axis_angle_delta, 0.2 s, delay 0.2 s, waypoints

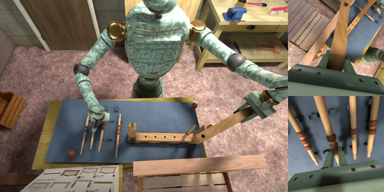R 469 -359 73, -9 1 -100, -6 -100 -1, 14. L 611 328 413, 15 -39 -91, -93 -36 0, 37. Base. Camera 859 -162 1064, -50 7 -86, 7 100 4

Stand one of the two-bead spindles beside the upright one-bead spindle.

right position: -1.8 5.4 4.1; rotation: 0.07 -0.99 0.15 17.1; gripper: 0.0
left position: -0.1 0.0 0.1; rotation: -0.05 0.33 0.94 0.4; gripper: 0.0
base: 0.0 0.0 0.0
